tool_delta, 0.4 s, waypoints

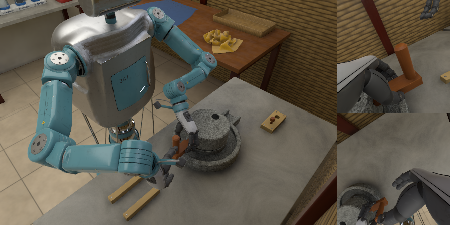R 0 595 410, 42 43 80, -19 90 -38, 77, tips 15 1 124, 21 92 125, 4 93 125. L 46 740 588, -17 93 -32, -71 11 69, 32, tips 14 -22 124, 21 -69 126, 4 -69 125. Base. Camera 863, -1 69 72, 100 1 0

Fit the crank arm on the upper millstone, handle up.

R500500500500500500499t500501500i500500500m500500500 L491500496500500500485t501490498i500507498m500503499 B500500500
